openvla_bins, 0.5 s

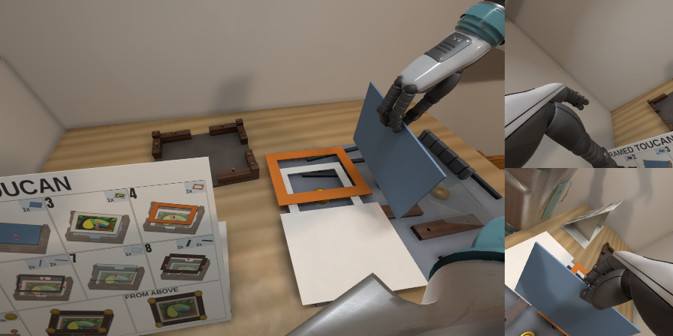R 270 -82 373, 10 64 76, -98 18 -3, 0, tips 16 46 122, 23 59 124, 6 58 124. L -297 -74 32, -15 42 89, 44 84 -32, 96, tips 15 12 123, 21 -106 124, 4 -106 125. Base. Head -28 49. Camera 458, 0 -66 -75

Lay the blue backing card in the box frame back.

128 126 126 127 124 132 0 128 128 128 128 128 128 128 128 128 128 128 128 128 128 128 255 128 128 128 128 128 128 128 128 128 128 128 128 128 128
